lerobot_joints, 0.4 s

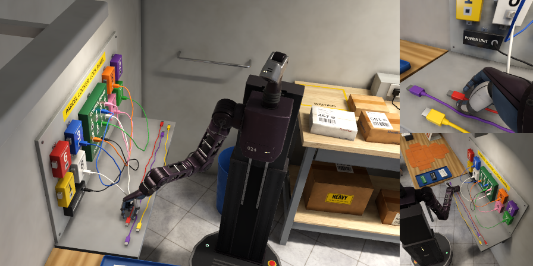R joints -11 13 33 111 2 -61 68, 384 -447 870, 56 8 -83, 16 -99 1, 12, tips 13 22 104, 13 57 106, 5 36 62, -8 34 55, -18 33 50. Torso joints 742. Base. Camera 1429 54 2152, -79 -18 -59, -28 96 8
{"j1.pos": -11.5, "j2.pos": 12.7, "j3.pos": 33.4, "j4.pos": 111.5, "j5.pos": 1.8, "j6.pos": -61.0, "j7.pos": 67.9, "grip.pos": 15, "thumb_x.pos": 12.7, "thumb_y.pos": 21.9, "thumb_z.pos": 104.4, "index_x.pos": 12.9, "index_y.pos": 56.8, "index_z.pos": 105.8, "middle_x.pos": 5.2, "middle_y.pos": 36.1, "middle_z.pos": 61.7, "ring_x.pos": -8.0, "ring_y.pos": 34.2, "ring_z.pos": 55.3, "little_x.pos": -17.6, "little_y.pos": 33.2, "little_z.pos": 49.6, "t1.pos": 741.7, "forward.pos": 0.0, "left.pos": 0.0, "turn_left.pos": 0.0}

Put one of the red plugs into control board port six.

{"j1.pos": -11.6, "j2.pos": 13.5, "j3.pos": 31.6, "j4.pos": 109.2, "j5.pos": 0.8, "j6.pos": -59.0, "j7.pos": 70.2, "grip.pos": 15, "thumb_x.pos": 12.5, "thumb_y.pos": 21.8, "thumb_z.pos": 104.4, "index_x.pos": 12.8, "index_y.pos": 56.5, "index_z.pos": 105.8, "middle_x.pos": 5.6, "middle_y.pos": 36.0, "middle_z.pos": 61.1, "ring_x.pos": -8.0, "ring_y.pos": 34.2, "ring_z.pos": 54.7, "little_x.pos": -17.4, "little_y.pos": 33.3, "little_z.pos": 49.6, "t1.pos": 741.5, "forward.pos": 0.0, "left.pos": -0.2, "turn_left.pos": 0.0}
